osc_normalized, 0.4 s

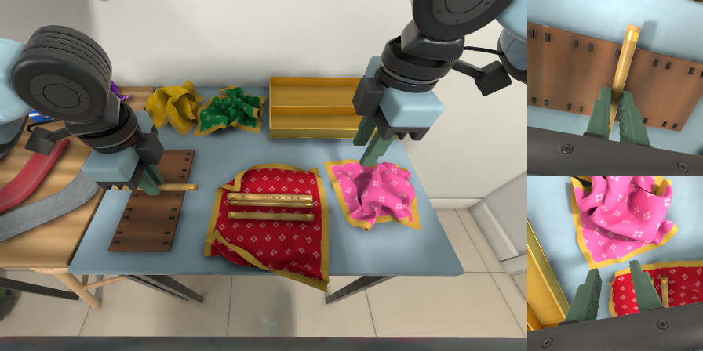R 487 -163 101, -1 1 -100, -100 0 1, 34. L 461 197 33, 2 -1 -100, 100 0 2, 11. Base. Head 0 54. Camera 244 0 365, 58 0 -81, 0 -100 0

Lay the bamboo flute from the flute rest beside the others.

[0.000, 0.000, 0.000, 0.000, 0.000, 0.000, 0.38, -0.041, -0.125, 0.140, 0.000, 0.000, 0.000, 0.85, 0.000, 0.000, 0.000, 0.000, 0.000]
